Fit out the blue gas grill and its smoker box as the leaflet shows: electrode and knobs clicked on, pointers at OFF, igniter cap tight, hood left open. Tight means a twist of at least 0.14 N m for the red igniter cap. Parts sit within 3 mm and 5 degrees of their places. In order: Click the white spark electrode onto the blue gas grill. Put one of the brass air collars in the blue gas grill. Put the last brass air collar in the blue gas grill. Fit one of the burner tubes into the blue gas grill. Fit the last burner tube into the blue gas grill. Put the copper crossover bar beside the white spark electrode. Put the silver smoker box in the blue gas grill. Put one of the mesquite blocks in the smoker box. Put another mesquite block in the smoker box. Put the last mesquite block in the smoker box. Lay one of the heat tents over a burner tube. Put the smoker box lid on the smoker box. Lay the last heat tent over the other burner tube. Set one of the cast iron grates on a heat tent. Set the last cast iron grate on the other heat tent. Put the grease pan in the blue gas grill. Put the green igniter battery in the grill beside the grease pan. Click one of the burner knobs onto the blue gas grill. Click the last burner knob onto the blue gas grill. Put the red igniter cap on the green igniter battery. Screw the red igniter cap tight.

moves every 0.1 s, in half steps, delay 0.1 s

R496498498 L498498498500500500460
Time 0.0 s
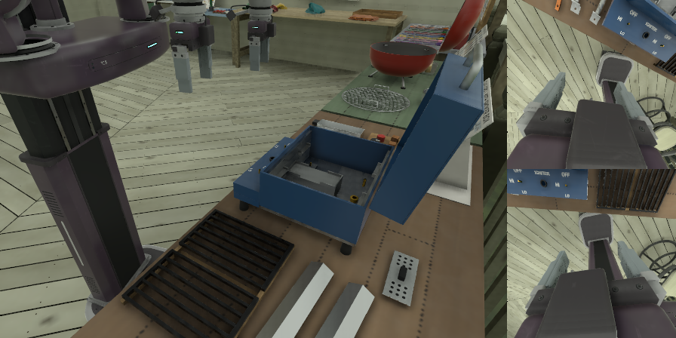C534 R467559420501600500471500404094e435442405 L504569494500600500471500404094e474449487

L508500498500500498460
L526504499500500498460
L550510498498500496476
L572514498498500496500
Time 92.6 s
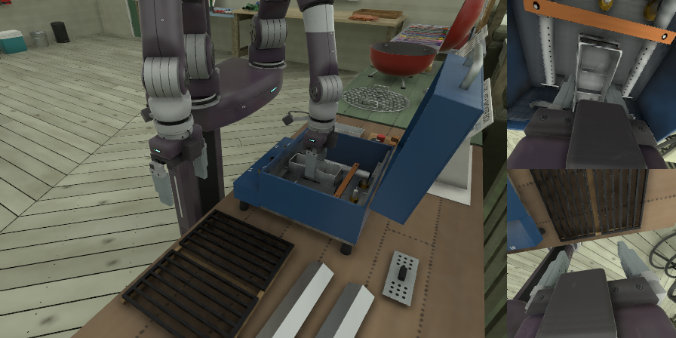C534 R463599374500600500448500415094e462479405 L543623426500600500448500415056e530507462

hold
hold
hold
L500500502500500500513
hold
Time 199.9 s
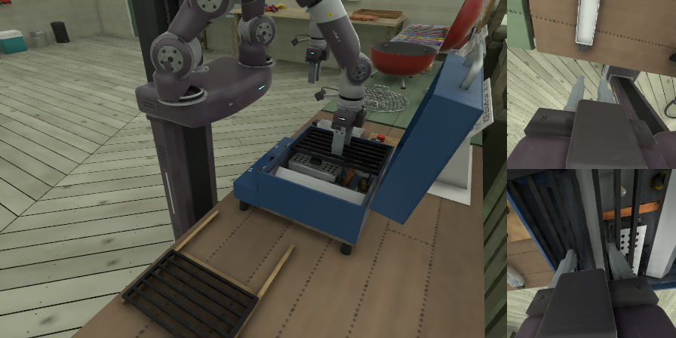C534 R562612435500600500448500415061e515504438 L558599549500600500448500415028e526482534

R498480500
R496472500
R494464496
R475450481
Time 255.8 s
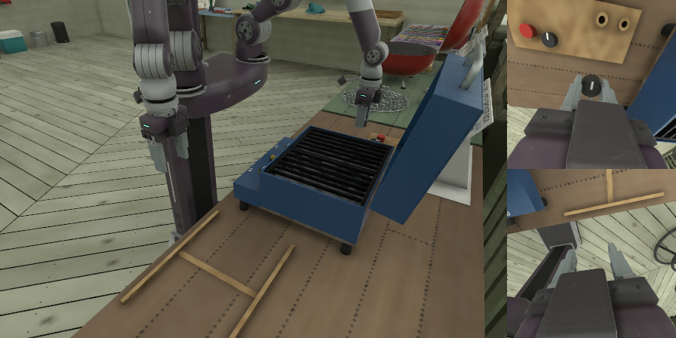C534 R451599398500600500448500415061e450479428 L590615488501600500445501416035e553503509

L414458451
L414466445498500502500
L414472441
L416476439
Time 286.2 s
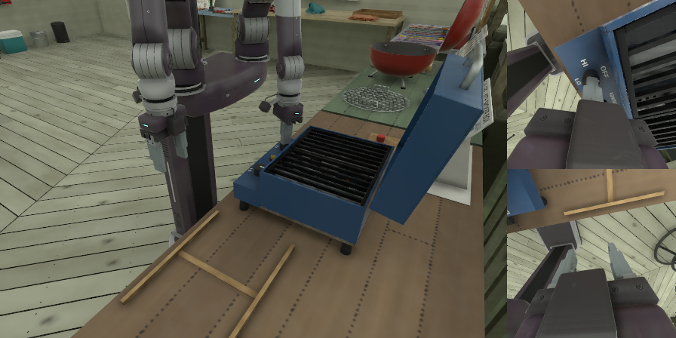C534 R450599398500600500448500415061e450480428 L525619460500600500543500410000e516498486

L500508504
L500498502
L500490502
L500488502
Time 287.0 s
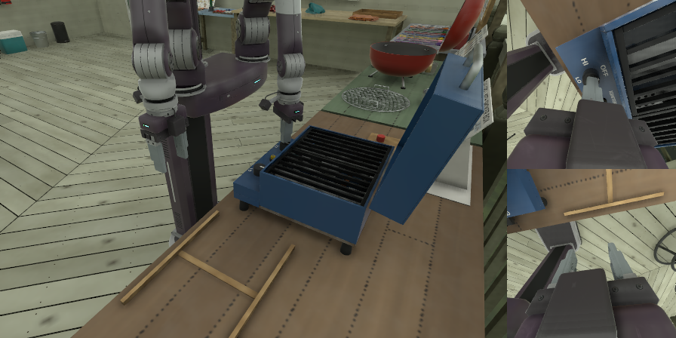C534 R451599398500600500448500415061e450479429 L525618460500600500543500410000e516497487

L500500504500500500540
L500498504500500500540
L500498502500500500520
hold
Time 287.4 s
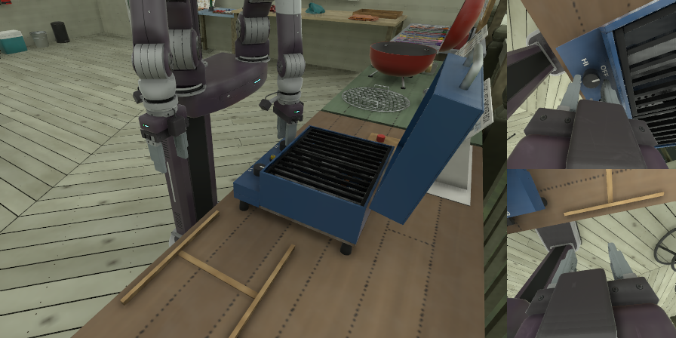C534 R451599398500600500448500415061e450479429 L525618460500600500543500410048e516497487

hold
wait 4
L500512502
L500524502
L500526502
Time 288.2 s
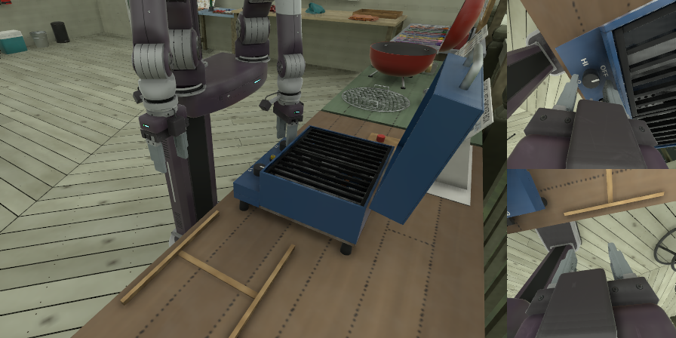C534 R451599398500600500448500415061e450479429 L525619460500600500543500410048e516498486

L500520502
L498512504
L498504504
hold
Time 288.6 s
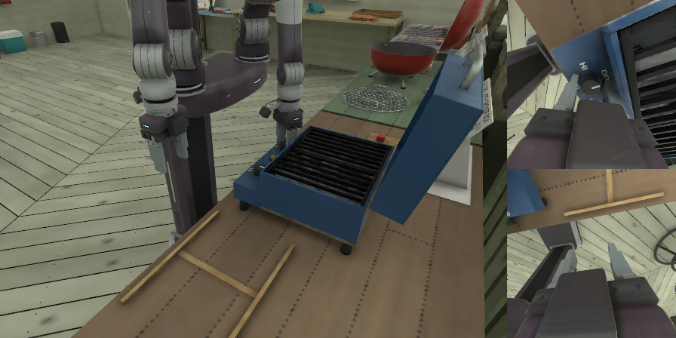C534 R451599398500600500448500415061e450479429 L525624460500600501543501410048e517501484

hold
L500498502498500500460
L500498502498500500460
L500500502500500500464
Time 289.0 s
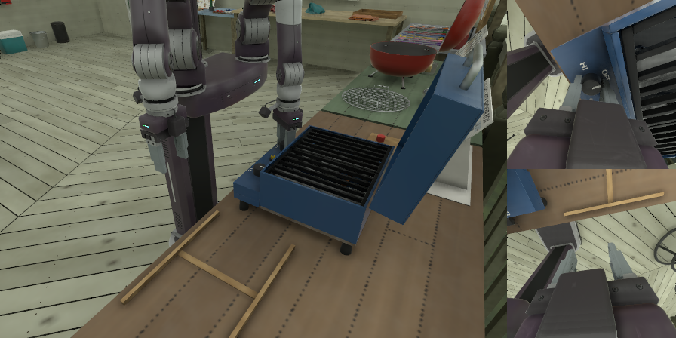C534 R451599398500600500448500415061e450479429 L525624460500600500543500410035e517501484

hold
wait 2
L500496502
L500492502
hold
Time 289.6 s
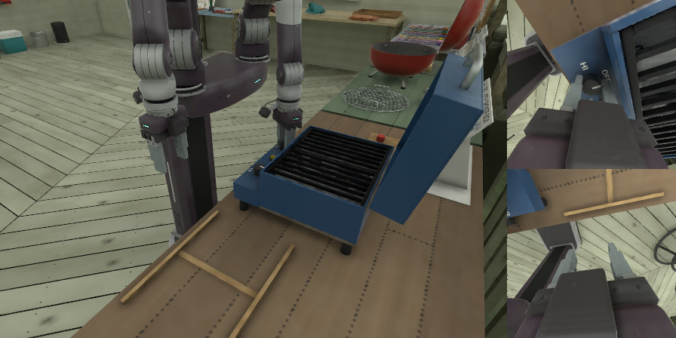C534 R451599398500600500448500415061e450480429 L525624460500600500543500410034e517501484

hold
hold
L500492502500500500514
hold
hold
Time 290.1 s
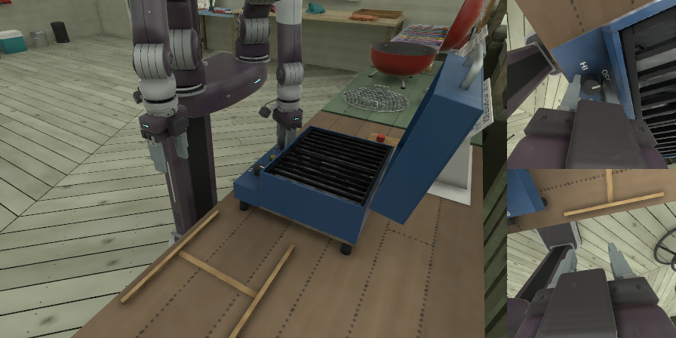C534 R451599398500600500448500415061e450479429 L525623460500600500544500410048e517501484

hold
hold
hold
L500490502
L500478502
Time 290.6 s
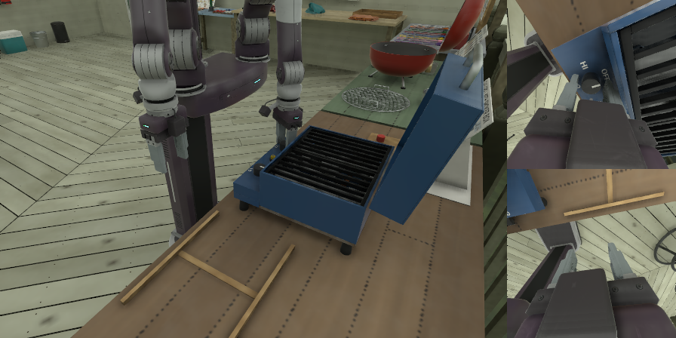C534 R451599398500600500448500415061e450479429 L525623460500600500543500410048e517501484

L500468504
L502458504
L511436516
L527422533
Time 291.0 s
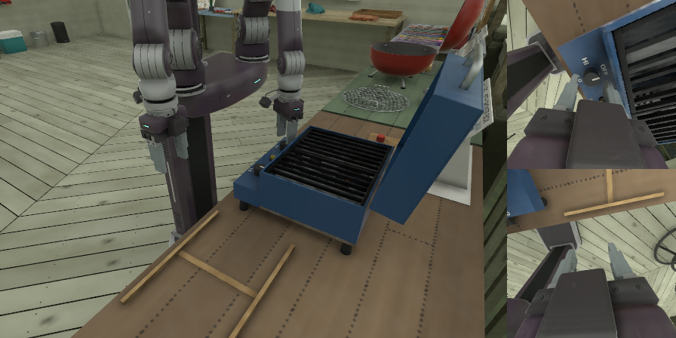C534 R451599398500600500448500415061e450480429 L525615461500600500543500410048e516496488

L554440546
L578468553
L592488553
L596498553502498498500
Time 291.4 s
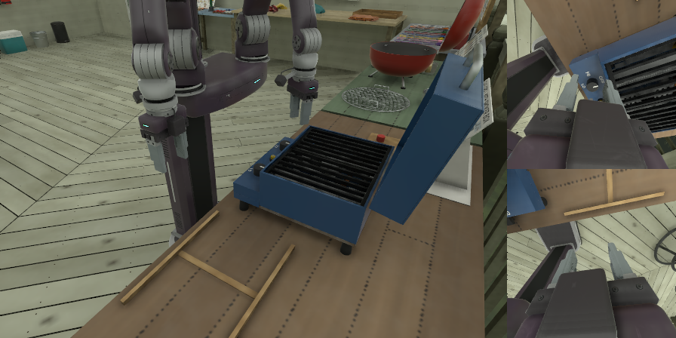C534 R451599398500600500448500415061e450480429 L538604471499600499544500410048e520487500

L596502553
L596504553
L596508553500498498500
L596510553
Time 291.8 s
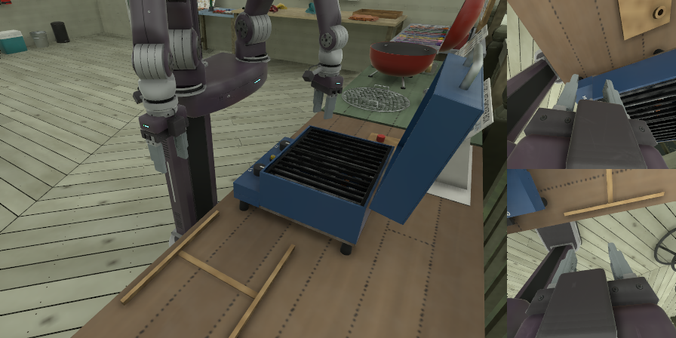C534 R451599398500600500448500415061e450480429 L558604482499600500544500410048e531488506

L596514553502498498500
L598516551
L598520549
L596524549500498498500
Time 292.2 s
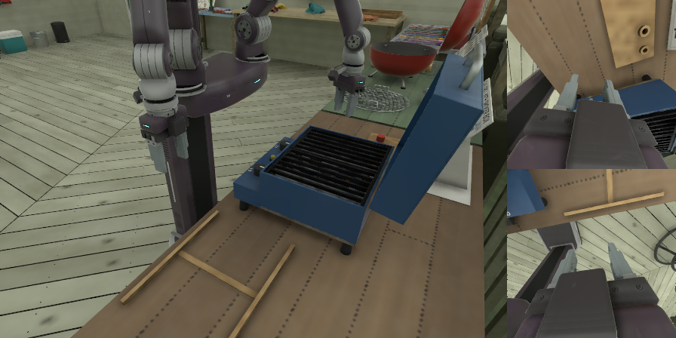C534 R451599398500600500448500415061e450480429 L582608494499600500546500411048e547494514

L592530551
L592534549
L590540549
L588546549
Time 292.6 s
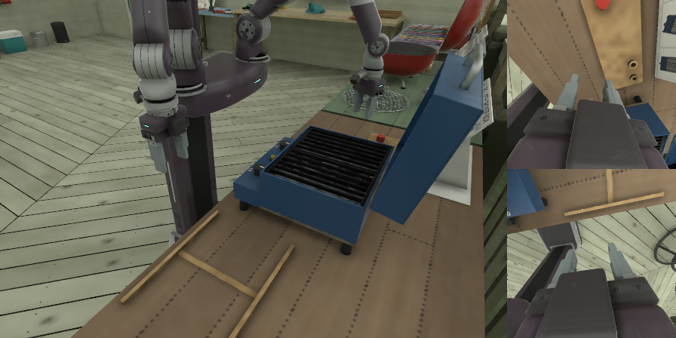C534 R451599398500600500448500415061e450480429 L599614503499600500546500411048e556502518

L588550547500498498500
L585552545
L583550543
L575548541
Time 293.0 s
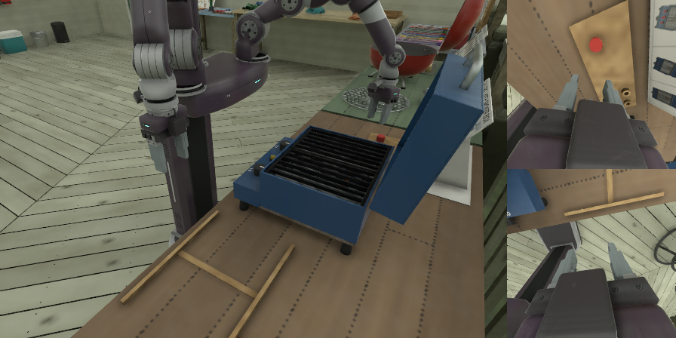C534 R451599398500600500448500415061e450479429 L617625513498600500547500412048e568517524

L551544530500498496500
L527540517
L512532506
L504524502
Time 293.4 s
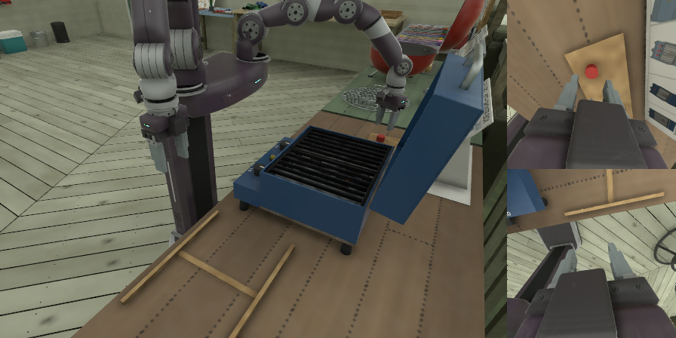C534 R451599398500600500448500415061e450479429 L627634518499600500548500412048e574531527

L500512500
hold
hold
hold
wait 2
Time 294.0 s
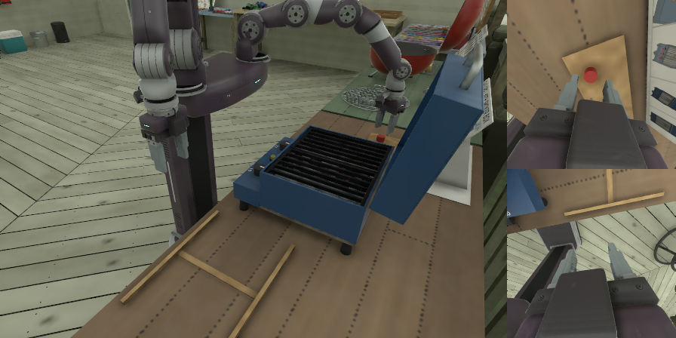C534 R451599398500600500448500415061e450479429 L627636518500600500548500412048e575534527

hold
L498498500
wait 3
L496514502500500500492
L494530502
L494538500
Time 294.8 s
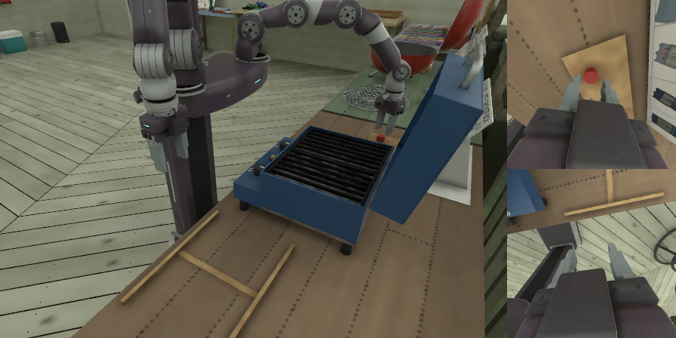C534 R451599398500600500448500415061e450479429 L627639518500600500548500412040e575535527

L498538500
L498534502
L498526502
L498512500
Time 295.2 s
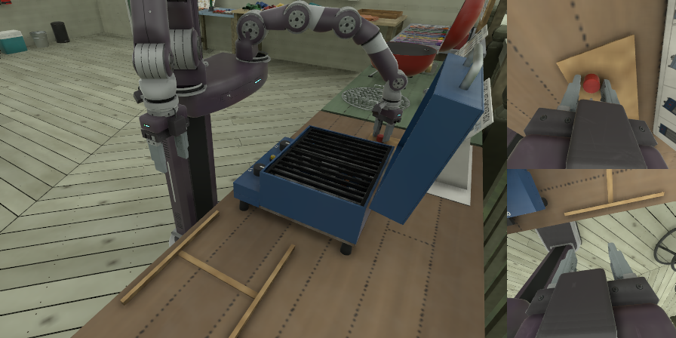C534 R451599398500600500448500415061e450479429 L626647518500600500548500412040e576542527

hold
hold
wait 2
L500498502500500500460
hold
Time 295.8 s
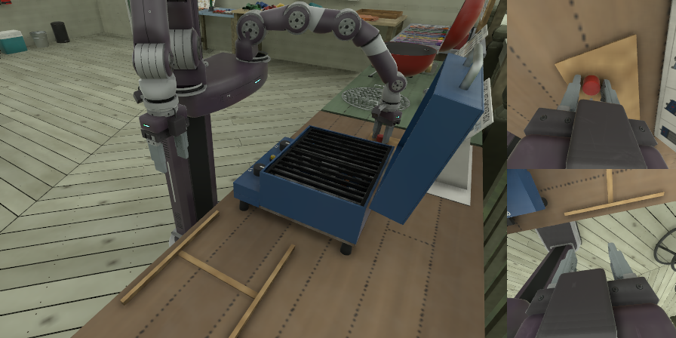C534 R451599398500600500448500415061e450479429 L626648518500600500548500412040e576544527

hold
L498498500
hold
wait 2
L498482502
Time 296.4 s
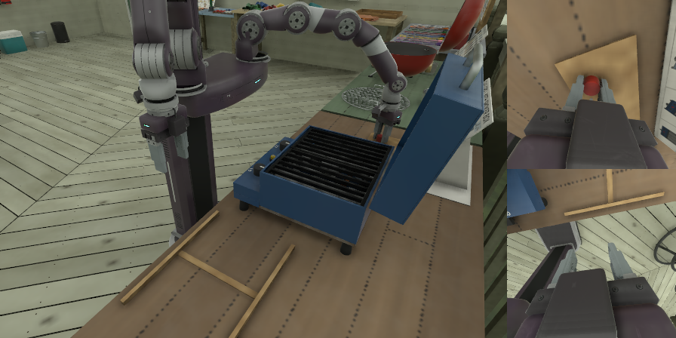C534 R451599398500600500448500415061e450479429 L626648518500600500548500412030e576544527

L498462500
L490438488
L479422475
L461416465500496502500
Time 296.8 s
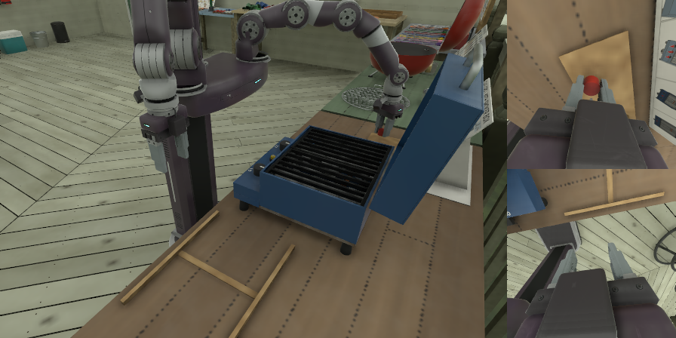C534 R451599398500600500448500415061e450479429 L625638516501600500548500412030e575537527

L443422458500490502500
L428434452500486502500
L418448449500482502500
L412454449500480504500
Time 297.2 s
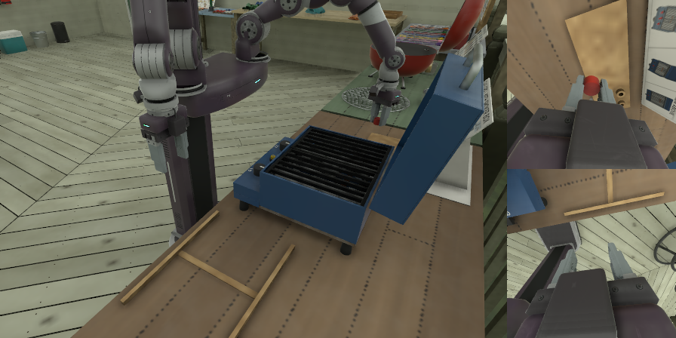C534 R451599398500600500448500415061e450480429 L613623506501600500555499416030e567518521

L410456449500480504500
L410458447498480504500
L410460447498478502500
L408464447500478502500
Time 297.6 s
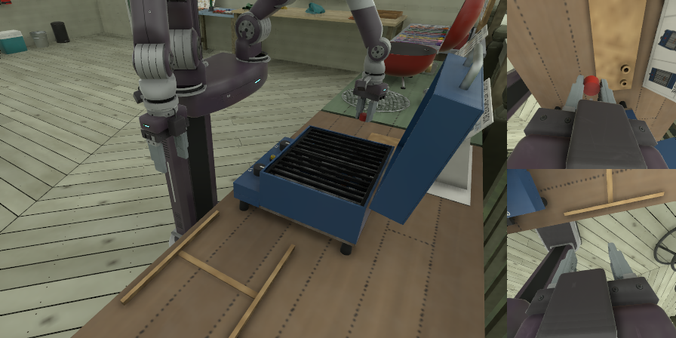C534 R451599398500600500448500415061e450480429 L592613493500600499569499427030e553502513

L408468447500478502500
L406472447498476504500
L406474447498476504500
L406476447498476502500
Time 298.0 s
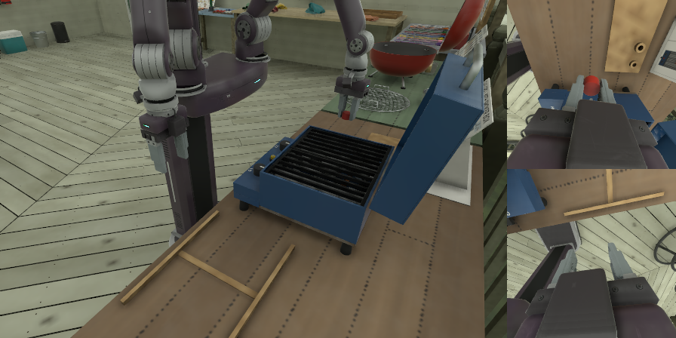C534 R451599398500600500448500415061e450480429 L575608482500600499579499439030e544495509

L406480447498476502500
L404484447500476502500
L404486447500476502500
L404490447500476502500
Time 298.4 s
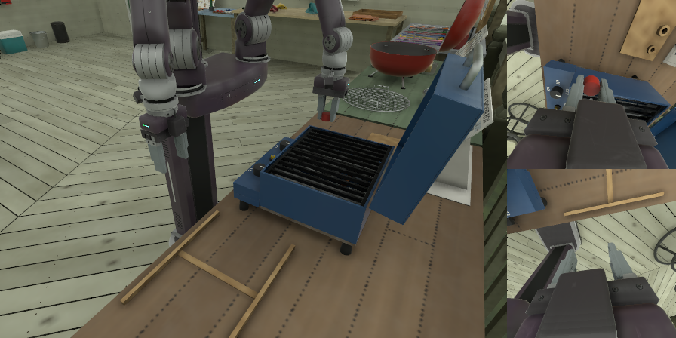C534 R451599398500600500448500415061e450480429 L555604470500600499589499454030e531490503

L406494447500476502500
L404498447500476502500
L404500447500478502500
L404502447500478502500
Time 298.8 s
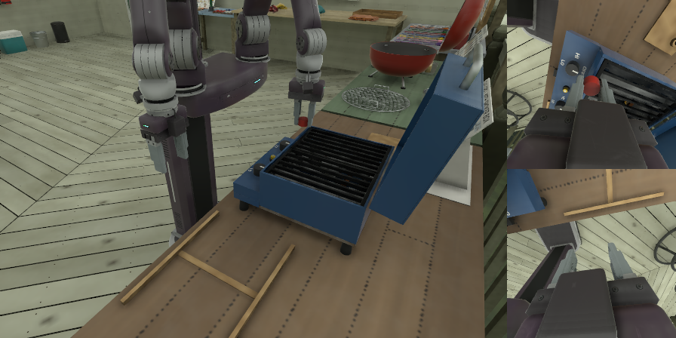C534 R451599398500600500448500415061e450480429 L535603458501600500595499470030e519489497

L408508447500478502500
L424532451500482502500
L443556460500490502500
L467560473498496500500
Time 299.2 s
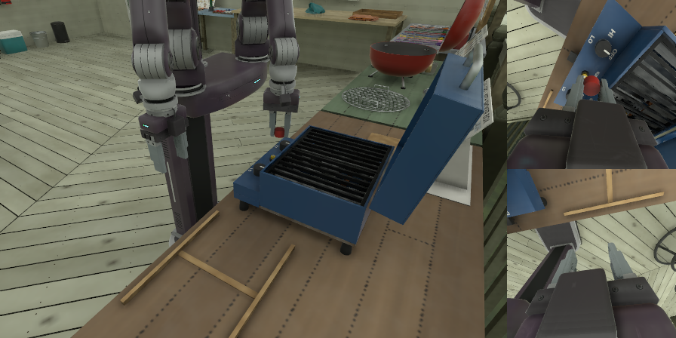C534 R451599398500600500448500415061e450479429 L517608447500600501599500483030e509493488

L485552483498498500500
L494538494
L498524500
L500512502
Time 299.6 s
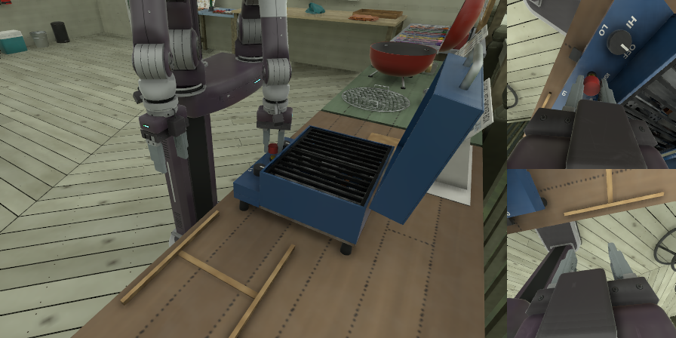C534 R451599398500600500448500415061e450479429 L514618443500600501599500485030e508502481

hold
hold
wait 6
L502508502498500502500
L502516502
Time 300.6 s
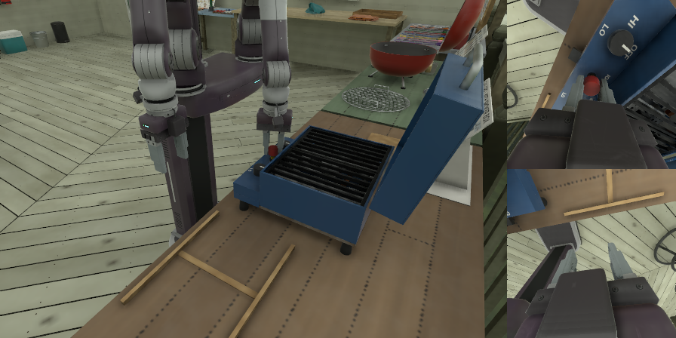C534 R451599398500600500448500415061e450479429 L514619443500600500599500485030e508503480

L502512502
L500502502498500500500
hold
hold
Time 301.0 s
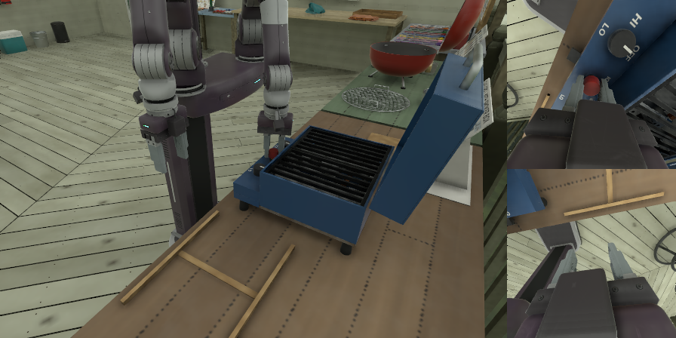C534 R451599398500600500448500415061e450479429 L515621443499600499599501485030e509505479

hold
hold
L500504500
L498510500
L498512502
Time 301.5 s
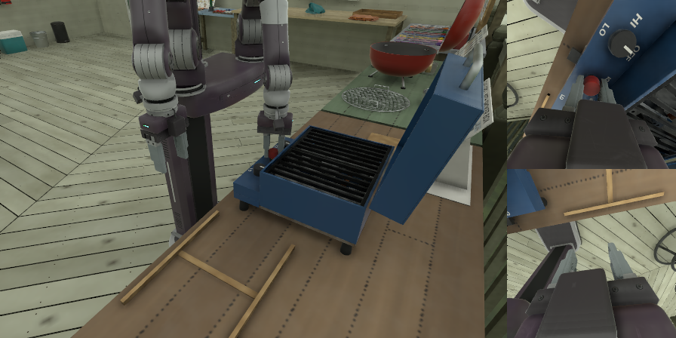C534 R451599398500600500448500415061e450479429 L515622443499600499599501485030e509505479

L500510504
L500504502
L500504502500500500500
hold
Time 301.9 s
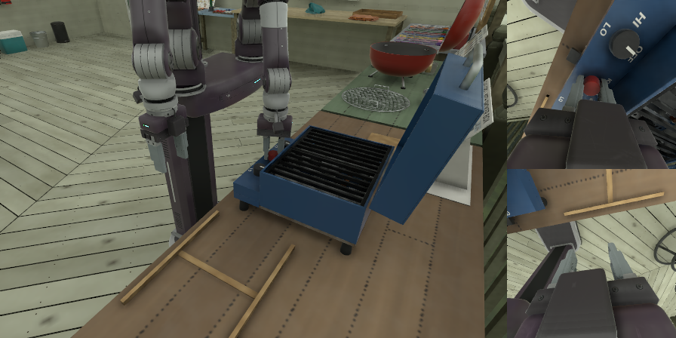C534 R451599398500600500448500415061e450479429 L514623443500600499599500485030e509506478

hold
hold
L500504502500504500500
L500504502500520500500
L500504502500542500500
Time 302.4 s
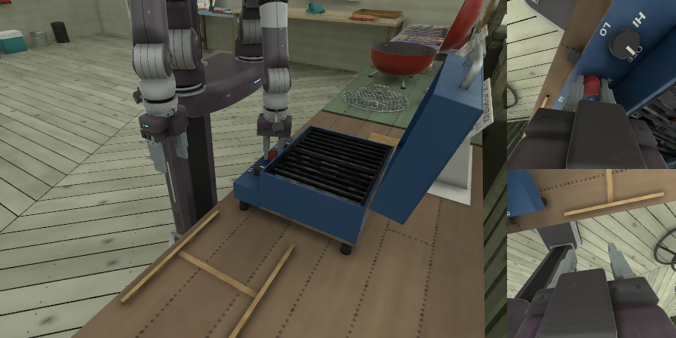C534 R451599398500600500448500415061e450480429 L514623443500600499599500484030e508506478

L500504502500572500500
L500504502500596500500
L500504502500606500500
L500504502500610500500
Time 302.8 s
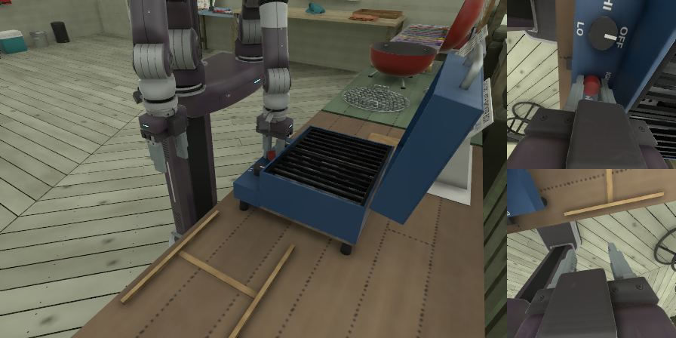C534 R451599398500600500448500415061e450480429 L514623443500600499579500439030e508506478

L500504502498610500500
L500504502498610500500
L500504500498608498500
L500504500498610498500
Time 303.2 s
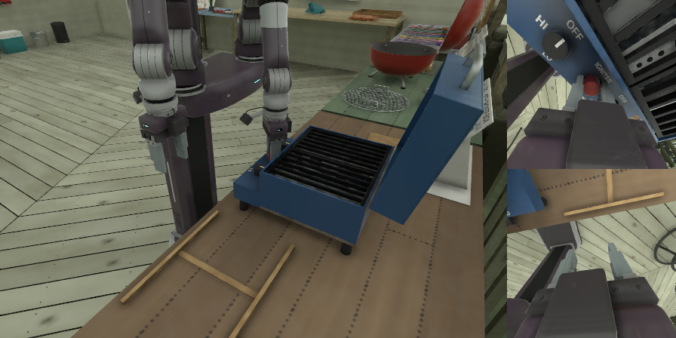C534 R451599398500600500448500415061e450480429 L514623443499600500511500401030e508506478

L500504500498610500500
L500504500498610500500
L500504500498608500500
L500504500498608500500
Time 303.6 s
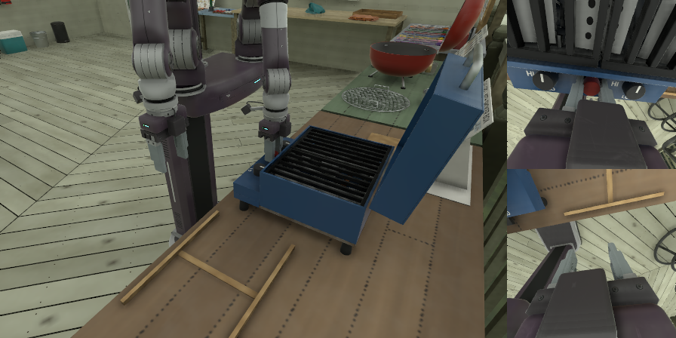C534 R451599398500600500448500415061e450480429 L514623443500600500435500424030e508506478

L500502500498610500500
L500502500498610500500
L500502500498610500500
L500502500498610500500
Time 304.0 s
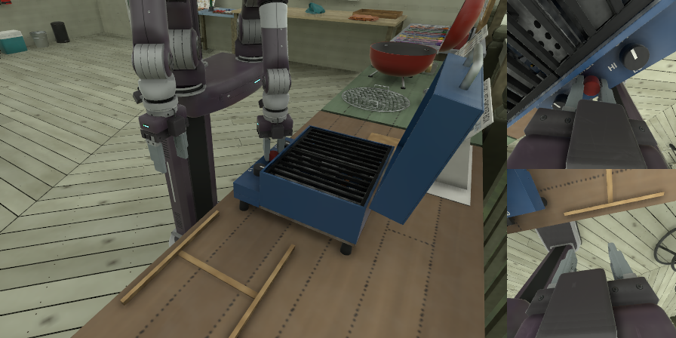C534 R451599398500600500448500415061e450480429 L514624443500600500400500494030e508507479

L500502500498608500500
L498502500498608502500
L498502500498608502500
L498502500498610500500
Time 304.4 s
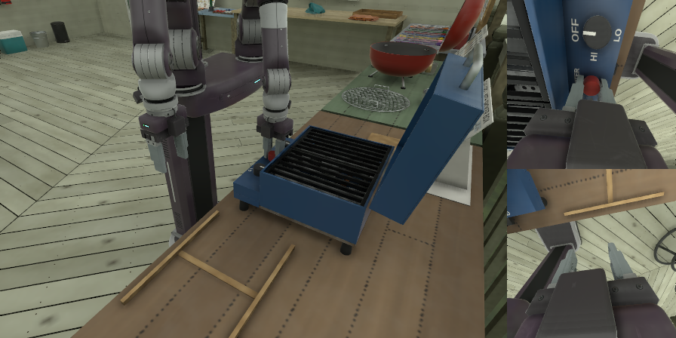C534 R451599398500600500448500415061e450479429 L515624443500600500426500568030e508507479

L498502500498610500500
L498502500498610500500
L498502500498608500500
L498502500498608500500
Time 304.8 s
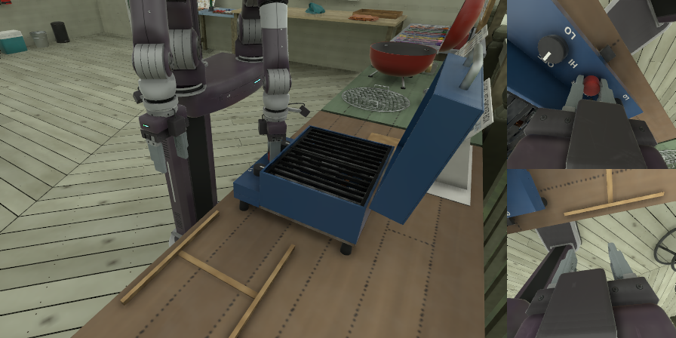C534 R451599398500600500448500415061e450480429 L515624443500600500499500600030e508507479

L498502500498610500500
L498502502498606502500
L498502502498588502500
L498500502498566500500
